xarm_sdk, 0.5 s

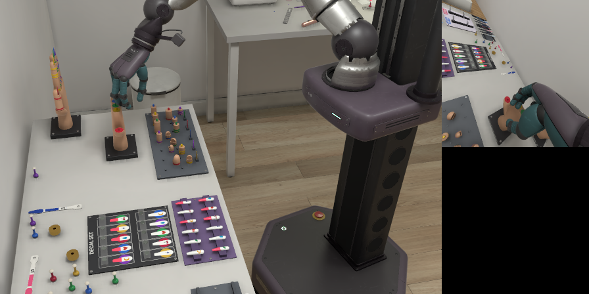R 595 -189 932, 1 -1 -100, 94 34 0, 28, tips 15 25 124, 24 68 125, 7 68 125, -10 41 66, -22 39 60. Base. Camera 923 954 1629, -37 -72 -58, -89 45 1
arm.set_servo_cartesian([594.9, -188.7, 932.1, 179.9, 0.9, 109.8])
arm.set_gripper_position(251)
arm.move_thumb(15.2, 24.9, 123.9)
arm.move_index(24.0, 68.3, 125.2)
arm.move_middle(6.9, 68.3, 124.8)
arm.move_ring(-9.9, 40.6, 65.6)
arm.move_little(-21.6, 39.0, 59.6)
base.move(0.0, 0.0, 0.0)

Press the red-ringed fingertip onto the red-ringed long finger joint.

arm.set_servo_cartesian([554.8, -139.3, 890.0, 180.0, 0.6, 149.5])
arm.move_thumb(15.4, 24.8, 123.2)
arm.move_index(24.1, 67.5, 125.1)
arm.move_middle(6.9, 68.4, 124.8)
arm.move_ring(-9.9, 40.7, 65.0)
arm.move_little(-21.4, 39.0, 59.6)
